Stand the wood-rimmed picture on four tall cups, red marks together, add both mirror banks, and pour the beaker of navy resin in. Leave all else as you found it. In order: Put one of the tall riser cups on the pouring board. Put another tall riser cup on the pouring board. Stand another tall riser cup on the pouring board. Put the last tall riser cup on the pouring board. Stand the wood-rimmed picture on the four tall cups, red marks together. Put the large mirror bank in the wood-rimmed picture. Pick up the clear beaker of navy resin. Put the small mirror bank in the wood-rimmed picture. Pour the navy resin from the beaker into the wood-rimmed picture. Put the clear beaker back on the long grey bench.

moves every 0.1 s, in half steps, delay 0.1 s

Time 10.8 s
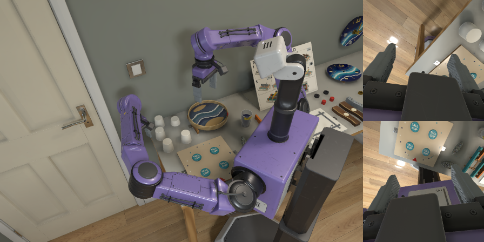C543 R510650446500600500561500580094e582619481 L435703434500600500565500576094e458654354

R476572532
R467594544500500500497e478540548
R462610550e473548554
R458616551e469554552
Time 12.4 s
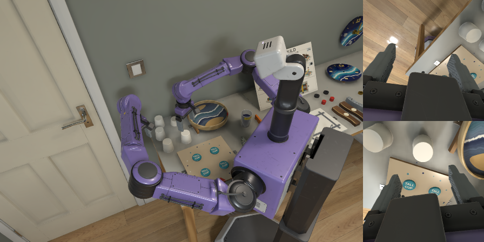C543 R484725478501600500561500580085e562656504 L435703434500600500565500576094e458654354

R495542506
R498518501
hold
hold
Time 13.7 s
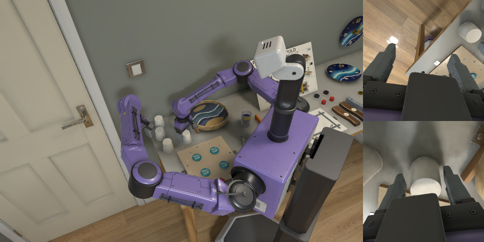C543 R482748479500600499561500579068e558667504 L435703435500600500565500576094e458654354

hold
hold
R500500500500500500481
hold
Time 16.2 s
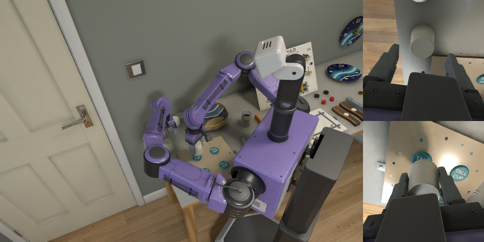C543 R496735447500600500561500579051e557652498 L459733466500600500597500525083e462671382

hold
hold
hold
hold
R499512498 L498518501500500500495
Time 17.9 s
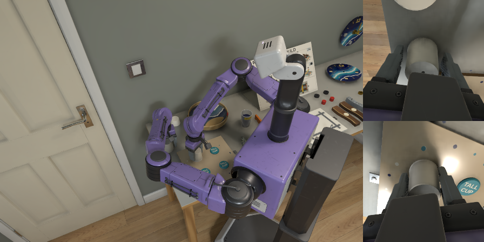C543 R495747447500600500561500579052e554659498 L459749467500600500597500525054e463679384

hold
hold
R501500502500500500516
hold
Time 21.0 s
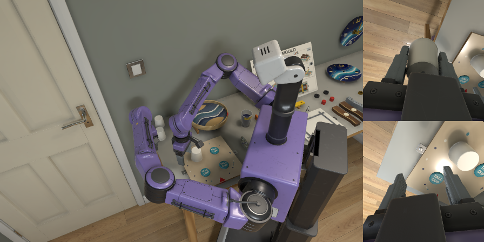C543 R482723422500600500536500593068e528647487 L441719430500600500586500551051e469665349

B500500523
L504500505
R502498506500502500500
hold
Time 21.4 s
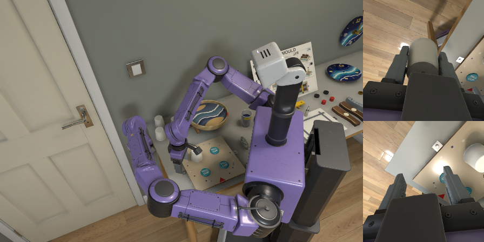C543 R480723416500600500530500595068e524647485 L438720422500600500583500556051e471665345

hold
hold
hold
hold
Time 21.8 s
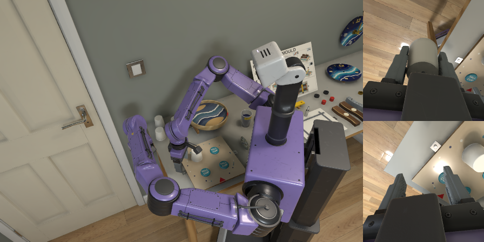C543 R480723417500600500531500595068e524647485 L438720423500600500583500556051e471665345

R500500500
hold
hold
R494500519501504502500
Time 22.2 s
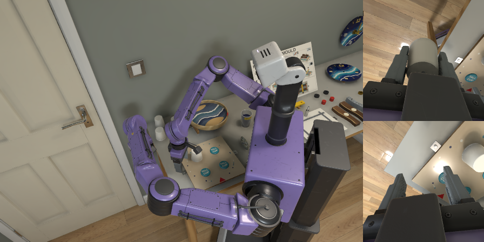C543 R480723417500600500531500595068e524647485 L438720423500600500583500556051e471665345

R486502542502508503503
R474502576504514505500
R464504600505516506503e530508548
R459504617507520510500e535512554
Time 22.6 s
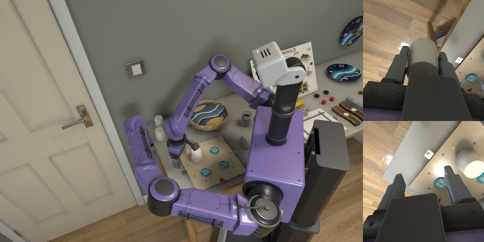C543 R476723428498600502538499593072e527647490 L438720423500600500583500556051e471665345

R457504623507522510500e535516554 L503500500
R457504623507522510500e535512548 L520500500500504500500
R455504625507522510504e533514542 L540502500500510500500
R457504623507522510500e530514538 L572504500500520500500
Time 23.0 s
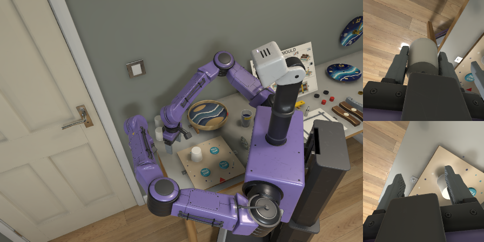C543 R468724449492600506550498587076e534649499 L441720423500600500584500554051e471664344

R457504623509522509500e528516534 L597504501500526500500
R458504625510522510500e524516529 L617504501500530500500
R458504625508522511504e521516525 L624506501499530498500
R456504626508522511500e517520523 L626508500499532498500
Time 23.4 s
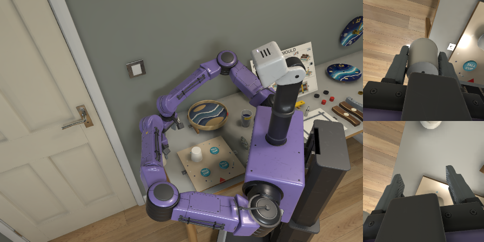C543 R460725472488599512561498579080e538652505 L460721423499600500592501539051e471663340

R455504625507522510500 L626508500499532498500
R455504625507522510500 L626506502499534498500e502492506
R457504623507522510503 L626506502499534498500e502494513
R457506623508522511500 L627510501500532497500e503498520
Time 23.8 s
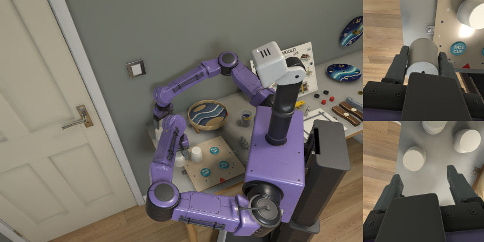C543 R452726494485597518572499570083e540656508 L482722423499600500598501520051e471661340

R459512617507520510500 L623516499499530498500e503500528
R469524587506516508500 L607532501499528498500
R481532551 L584552500499522498500
R490526520502504503500 L552560499
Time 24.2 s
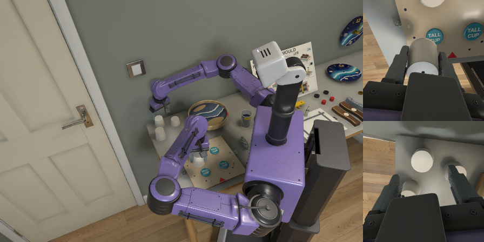C543 R447729511482596523578500562083e538660508 L501727423499600499600501503051e472662346

L524556499502506499500e495534514
L507536500e494528502
L502518499
hold
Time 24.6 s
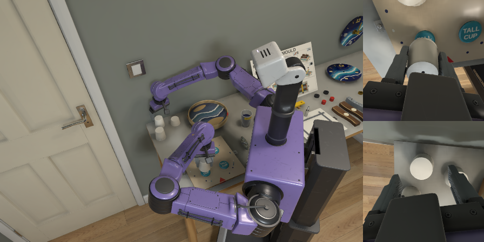C543 R446731511482596523579500562083e538661508 L504735423500600500600500500051e471667347

hold
hold
R492510503 L501512502
R485524506500500500491 L503526500
R480548510 L504540502
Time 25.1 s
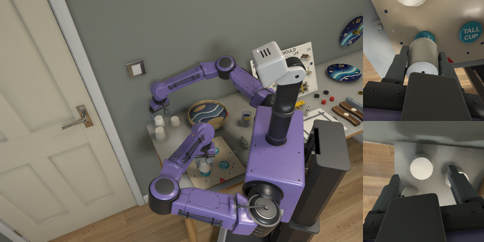C543 R445732512482596523579500562083e536661507 L505736423500600500600500500051e471668348

R481566511500500500487e474538492 L504546502
R485568511 L504540502
R491560509 L504532502
R495548506 L501524502e499522506
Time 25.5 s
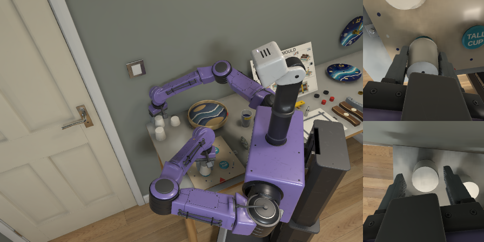C543 R442743514482596523579500561068e533667506 L505743424500600500600500500051e471671349

R496536505 L500520500
R498522501 L499514498
R498510501
hold
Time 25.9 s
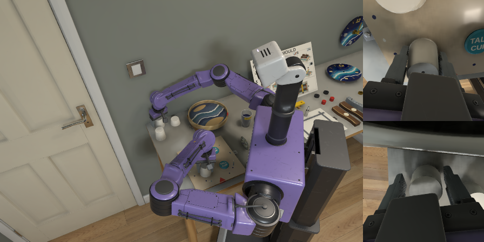C543 R442749514482596523579500562068e531670505 L505746424500600500600500500052e470674349

hold
hold
R502500499500500500481 L500502500500500500516
hold
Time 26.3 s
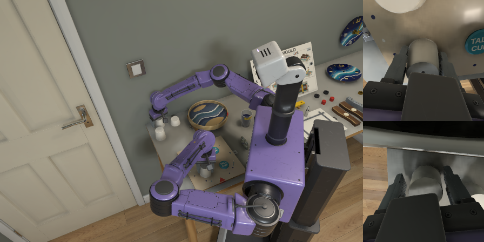C543 R442749514482596523579500562068e531670505 L505747424500600500600500500053e470674349

hold
R500498500
hold
hold
hold
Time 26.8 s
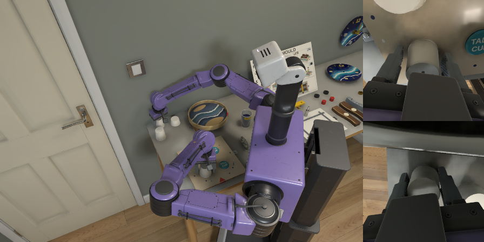C543 R442749514482596523579500562051e531670505 L505747424500600500600500500068e470674349

R500478500 L500480500
R500454500 L500456500
R502418499e515468504 L500422500e504454492
R508394494500496500500e523460508 L496402495500498500500e505444484
R525386479500486500500e541454519 L476406473500488500500e503446456
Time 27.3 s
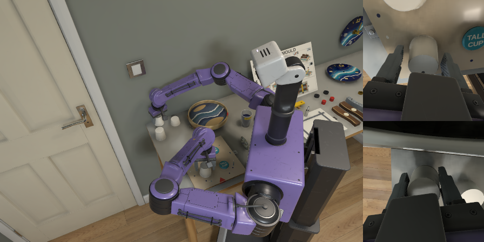C543 R442740514481596523579500562051e534665506 L505738424500600500600500500068e471667348

R544398465500474500500 L452428448500478500500e500456426
R563430451502462499500 L428458426500468500500e500474401
R572458442502456499500 L416480415499464498500e503490392
R577480439499454498500 L409492410499460498500e507498388
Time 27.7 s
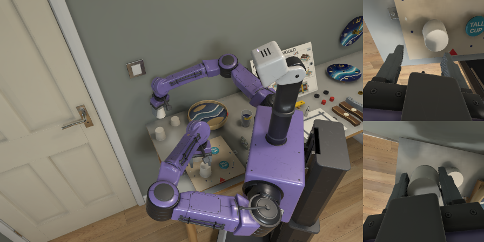C543 R450723508478595520567500574051e546658512 L496726415500600501599500514068e471661332

R580490439499454498500 L408496408497460500500e513502389
R580494439499454498500 L410496407498458501500e519506394
R581494438499452498500 L415496404498458501500e526510397
R581494438499452498500 L422494396498458501500e535508395
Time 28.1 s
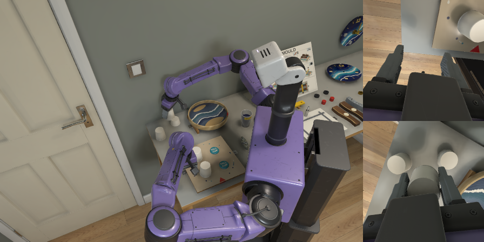C543 R463721497473595513544500590051e559659518 L480725399500600500593500538068e474662313

R581496438500452497500 L430496390498460501500e542512398
R580496439502454499500 L441496385497460500500e549516397
R576496442500456500500 L450496381497460500500
R565496450499462498500 L460496378499458498500
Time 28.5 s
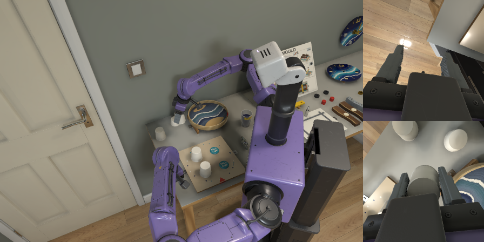C543 R477720487470595506517499599051e570663522 L468724380500600500581500559068e482665295

R550498461499472498500 L468496382500460500500
R529498476499482498500 L477498401498468501500
L483498426498476501500
L490500455497486500500
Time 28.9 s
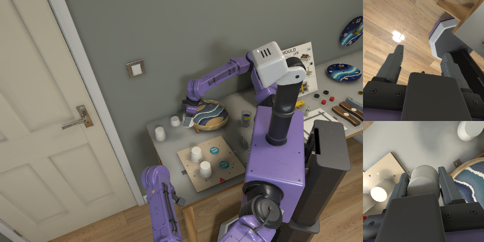C543 R486719480470595500501500600051e575665523 L463723360500600501566499576068e494668281

hold
hold
hold
hold
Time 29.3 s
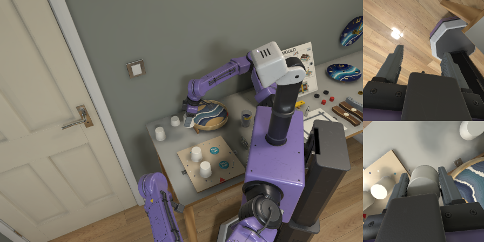C543 R486719480470595500500500600051e575665523 L462723357500600500562500578068e495669279

B500500499
B500500493
B500500482
B500500469
R502500503 B500500457
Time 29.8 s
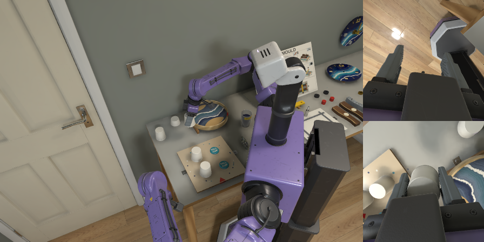C543 R489719483470596501504500600051e581665523 L461723360500600500565500576068e490669284

L501500504 B500500447
B499500438
R501500502500502500500 B499500431
R503500500 B499500426
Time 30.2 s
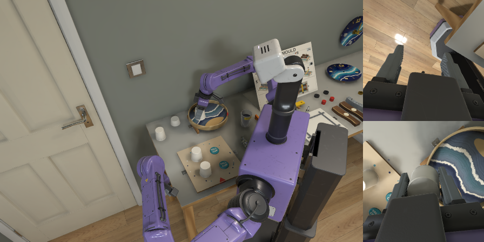C543 R506719497471596506520500598051e606665520 L458723381500600500576500564068e473669301

L501498502 B500500424
B500500424
B500500425
B499500428
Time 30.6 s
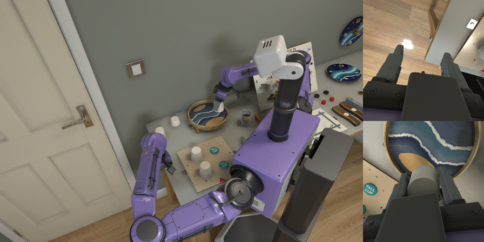C543 R533719510473596513543500590051e635665509 L460723408500600500589500545068e456669328

B499500434
L500500497 B500500443
B500500453
B500500464
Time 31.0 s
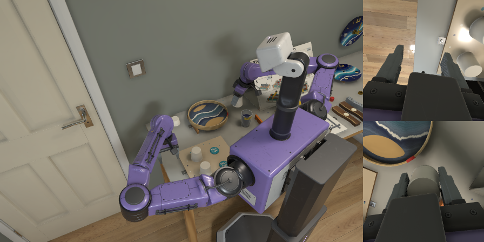C543 R558719516476595517559500581051e656665497 L466723430500600500596500528068e447669350

R497500500 B500500475
B500500488
R497500500 L498500497
L498500497
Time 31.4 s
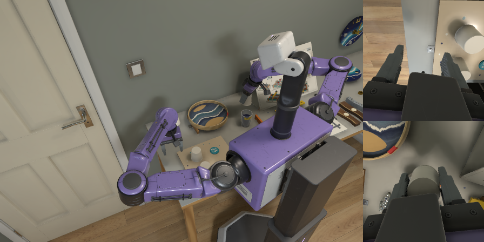C543 R566719517477595519564500577051e661665493 L469723437500600500598500522068e446669356

hold
R500500500500498500500
R500500500
hold
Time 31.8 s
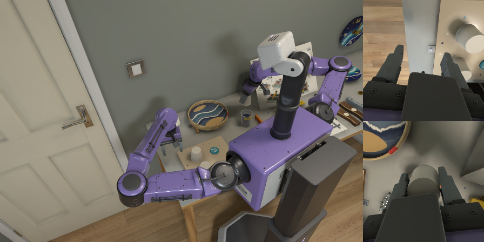C543 R565720517477596519564500577051e661665494 L469723436500600500598500522068e446669355

hold
R484500485500494500500 L493502515500498500500
R466502468500488500500 L486502535500494500504
R439504443500478500500 L473504564500490500500
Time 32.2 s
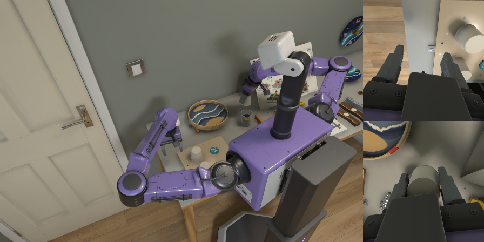C543 R564719516477595518562500579051e659664495 L468723437500600500597500522068e445668358

R420504425500472500500 L463506589500486500503
R411504409500468500500e418464530 L457508603500484500500e498486593
R411504399500466500500e411468528 L454510610500484500503
R416504393498464501500e408472523 L454508613503484500500
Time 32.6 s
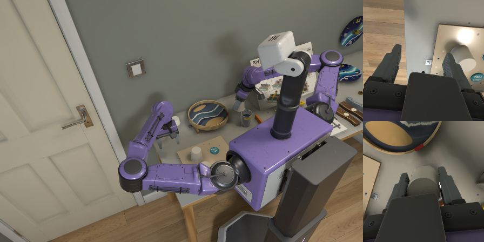C543 R550720502475596515548499588051e646657500 L462724452500600499595500530078e445665373

R422506386498464501500e407472518 L454508613503482500503
R429504383498464501500e407474511 L454506613503482500500
R436504378498464501500e406476507 L454510613503482500500
R443504375500462503500e408478500 L456516609503484500500
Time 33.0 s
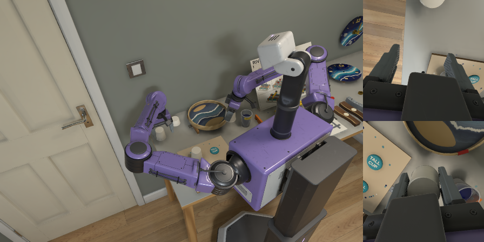C543 R537721483472596509528500596051e629652502 L454725472501600499592500540081e449665392

R452504369500462503500e408480496 L460522601502484503500
R462506367498464501500e407484491 L470532571
R469504366500464500500e405486485 L484538539502494503503
R477504363498464501500e409486480 L492530513
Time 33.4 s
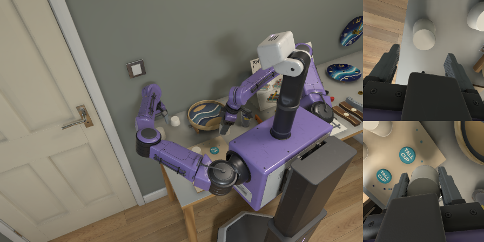C543 R528722460471596502506500600051e612648501 L447730488500600499588500548081e455669406

R485508365498464501500e409490475 L497516502
R490528378498468501500e412500475
R495548402498474501500e419512477
R498560440498484501500e438524486
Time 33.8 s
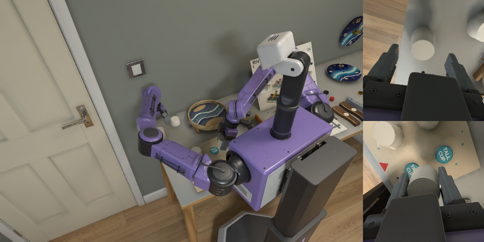C543 R525725438471596496486500599051e596647496 L447733489500600500588500548084e455670406

R499558471e459526495
R501540492e480520500
Re493510500
hold
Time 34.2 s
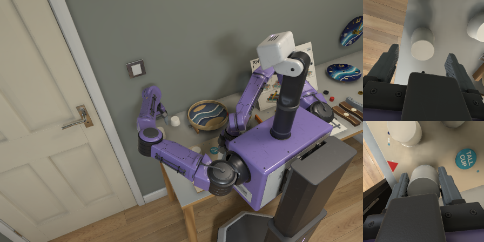C543 R525734432471596494481500598051e591651496 L447733489500600500588500548084e455670406

hold
hold
R500514500 L502518499500500500494
R502528499 L502540499500500500485
